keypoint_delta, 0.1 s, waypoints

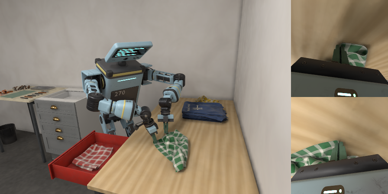R 32 612 1046, 26 96 6, -29 2 96, 2. L 116 612 1162, -2 96 -27, 100 -1 -10, 2. Base. Camera 1448, -1 29 96, 100 5 0

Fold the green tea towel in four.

R494475500501500504503500496 L503474507489502505499502507 B500500500
